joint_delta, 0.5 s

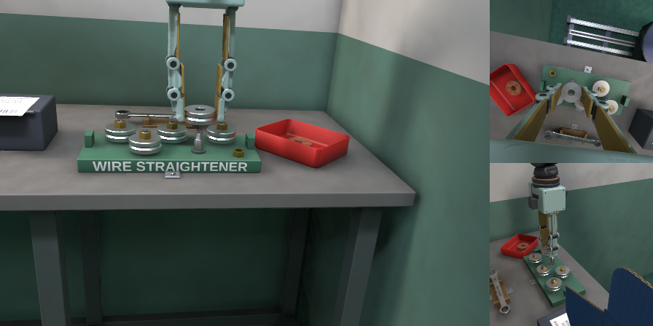R joints -28 53 81 1 45 -66, 845 434 105, 1 2 -100, -100 -5 -1, 53. Torso joints 153. Camera 789 -317 307, 17 91 -37, 99 -16 7

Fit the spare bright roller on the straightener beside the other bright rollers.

R504505500491507484492
